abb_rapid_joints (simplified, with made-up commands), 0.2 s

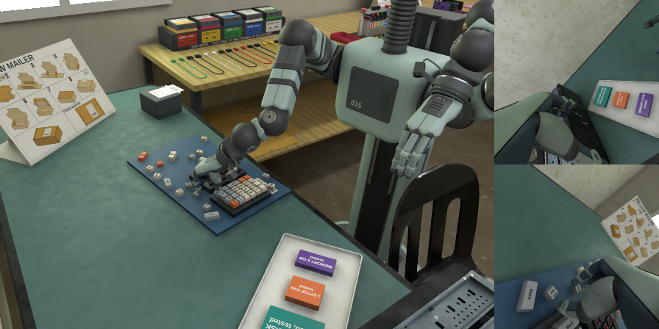R joints 123 -18 17 77 50 -30 55, 583 -144 60, 0 -1 -100, 47 -88 1, 17, tips 13 19 105, 13 60 106, 6 37 62, -8 34 55. L joints 168 52 49 116 74 -19 -33, 440 282 309, 0 0 -100, -100 0 0, 81, tips 13 10 103, 18 -89 104, 3 -89 105, -11 -90 102. Torso joints 594. Base. Camera 1069 532 686, -57 -62 -55, -74 67 2
T_ROB_R: MoveAbsJ [123.0,-18.4,16.6,77.3,49.7,-29.6,55.0], v10, fine, tool0;
T_ROB_R: g_MoveTo 16.5;
T_ROB_R: Set_thumb [12.8,19.1,105.0];
T_ROB_R: Set_index [12.9,59.7,105.7];
T_ROB_R: Set_middle [5.6,36.7,62.4];
T_ROB_R: Set_ring [-8.3,33.9,55.4];
T_ROB_L: MoveAbsJ [168.1,52.3,49.1,115.6,73.8,-18.5,-32.9], v10, fine, tool0;
T_ROB_L: g_MoveTo 80.6;
T_ROB_L: Set_thumb [12.6,10.3,103.3];
T_ROB_L: Set_index [17.8,-89.0,104.3];
T_ROB_L: Set_middle [3.4,-89.5,105.3];
T_ROB_L: Set_ring [-10.6,-90.1,102.1];
Set_torso [593.6];
Set_base [0.0,0.0,0.0];

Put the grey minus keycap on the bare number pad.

T_ROB_R: MoveAbsJ [116.9,-19.3,17.1,69.2,55.0,-31.4,54.5], v200, fine, tool0;
T_ROB_R: g_MoveTo 16.4;
T_ROB_R: Set_thumb [12.9,18.3,105.0];
T_ROB_R: Set_index [12.5,60.0,105.6];
T_ROB_R: Set_middle [5.6,36.8,62.0];
T_ROB_R: Set_ring [-8.3,34.0,55.5];
T_ROB_L: MoveAbsJ [168.2,52.2,49.2,115.7,73.9,-18.6,-32.8], v10, fine, tool0;
Set_base [-0.1,-0.2,0.0];
